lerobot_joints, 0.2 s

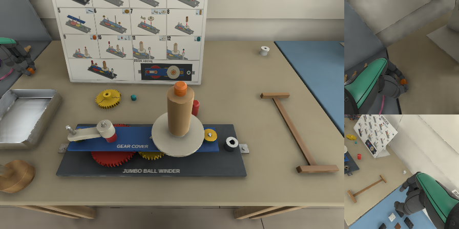R joints 124 90 -59 92 111 -103 -11, 417 -456 305, -4 9 -99, 90 43 0, 17, tips 14 24 125, 15 69 126, 6 44 74, -10 40 66, -21 39 59. L joints 92 64 -70 59 97 -56 -7, 674 483 16, -1 -20 -98, -100 0 1, 5, tips 15 -32 125, 16 -60 126, 6 -44 69, -10 -40 61, -21 -40 55. Torso joints 115. Base. Head 0 34. Camera 219 0 354, 61 0 -79, 0 -100 0
{"right_j1.pos": 124.0, "right_j2.pos": 90.3, "right_j3.pos": -58.6, "right_j4.pos": 92.0, "right_j5.pos": 110.8, "right_j6.pos": -103.4, "right_j7.pos": -11.3, "right_grip.pos": 18, "right_thumb_x.pos": 14.5, "right_thumb_y.pos": 24.2, "right_thumb_z.pos": 124.8, "right_index_x.pos": 15.4, "right_index_y.pos": 69.0, "right_index_z.pos": 125.8, "right_middle_x.pos": 6.2, "right_middle_y.pos": 43.9, "right_middle_z.pos": 74.4, "right_ring_x.pos": -9.8, "right_ring_y.pos": 40.0, "right_ring_z.pos": 66.2, "right_little_x.pos": -21.5, "right_little_y.pos": 39.2, "right_little_z.pos": 59.1, "left_j1.pos": 92.1, "left_j2.pos": 63.9, "left_j3.pos": -70.1, "left_j4.pos": 58.7, "left_j5.pos": 97.0, "left_j6.pos": -56.0, "left_j7.pos": -7.0, "left_grip.pos": 5, "left_thumb_x.pos": 15.0, "left_thumb_y.pos": -31.6, "left_thumb_z.pos": 124.6, "left_index_x.pos": 15.6, "left_index_y.pos": -59.6, "left_index_z.pos": 125.6, "left_middle_x.pos": 6.4, "left_middle_y.pos": -43.8, "left_middle_z.pos": 69.3, "left_ring_x.pos": -9.8, "left_ring_y.pos": -40.0, "left_ring_z.pos": 61.2, "left_little_x.pos": -20.9, "left_little_y.pos": -39.6, "left_little_z.pos": 55.2, "t1.pos": 114.9, "forward.pos": 0.0, "left.pos": 0.0, "turn_left.pos": 0.0, "pan.pos": 0.0, "tilt.pos": 34.4}

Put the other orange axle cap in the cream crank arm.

{"right_j1.pos": 124.0, "right_j2.pos": 90.3, "right_j3.pos": -58.6, "right_j4.pos": 92.0, "right_j5.pos": 110.8, "right_j6.pos": -103.4, "right_j7.pos": -11.3, "right_grip.pos": 17, "right_thumb_x.pos": 14.6, "right_thumb_y.pos": 23.7, "right_thumb_z.pos": 124.8, "right_index_x.pos": 14.4, "right_index_y.pos": 68.4, "right_index_z.pos": 125.7, "right_middle_x.pos": 6.1, "right_middle_y.pos": 44.0, "right_middle_z.pos": 74.6, "right_ring_x.pos": -9.8, "right_ring_y.pos": 39.9, "right_ring_z.pos": 66.3, "right_little_x.pos": -21.3, "right_little_y.pos": 39.3, "right_little_z.pos": 59.1, "left_j1.pos": 92.1, "left_j2.pos": 63.9, "left_j3.pos": -70.1, "left_j4.pos": 58.7, "left_j5.pos": 97.0, "left_j6.pos": -56.0, "left_j7.pos": -7.0, "left_grip.pos": 0, "left_thumb_x.pos": 15.8, "left_thumb_y.pos": -40.1, "left_thumb_z.pos": 122.2, "left_index_x.pos": 16.5, "left_index_y.pos": -51.4, "left_index_z.pos": 123.7, "left_middle_x.pos": 6.4, "left_middle_y.pos": -43.8, "left_middle_z.pos": 66.3, "left_ring_x.pos": -9.8, "left_ring_y.pos": -41.0, "left_ring_z.pos": 58.2, "left_little_x.pos": -20.9, "left_little_y.pos": -39.6, "left_little_z.pos": 53.2, "t1.pos": 114.9, "forward.pos": 0.0, "left.pos": 0.1, "turn_left.pos": 0.0, "pan.pos": 0.0, "tilt.pos": 34.4}
